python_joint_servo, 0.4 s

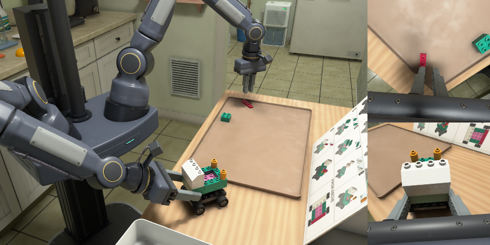R joints 27 52 34 109 64 15 -141, 513 -12 57, 34 80 -49, 92 -39 0, 63. L joints 32 16 -17 99 -11 51 -65, 321 522 82, 0 0 -100, -39 -92 0, 13. Torso joints 522. Base. Camera 936 -464 609, -60 62 -51, 72 69 -1
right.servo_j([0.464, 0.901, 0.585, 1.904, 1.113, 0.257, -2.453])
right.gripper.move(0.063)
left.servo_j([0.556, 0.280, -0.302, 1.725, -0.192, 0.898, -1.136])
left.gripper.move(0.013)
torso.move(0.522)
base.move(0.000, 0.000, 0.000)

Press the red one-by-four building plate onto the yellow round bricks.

right.servo_j([0.458, 0.902, 0.577, 1.902, 1.111, 0.256, -2.447])
right.gripper.move(0.053)
left.servo_j([0.634, 0.368, -0.304, 1.717, -0.151, 0.799, -1.216])
